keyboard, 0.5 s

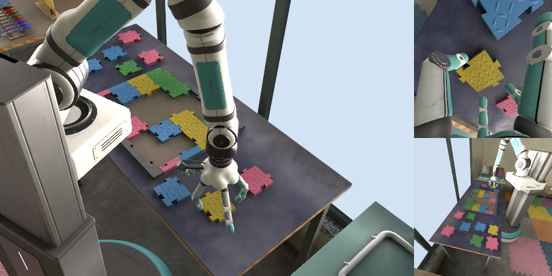R 60 899 688, 0 100 -1, 84 0 55, 97, tips 0 -57 147, 112 -36 130, 33 46 147, -33 46 147, -111 -36 131. Base. Camera 938, 2 70 71, 100 -3 0

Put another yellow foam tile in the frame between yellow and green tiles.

> d1 f15 x1 thumb 0 1 0 ring 1 -1 0
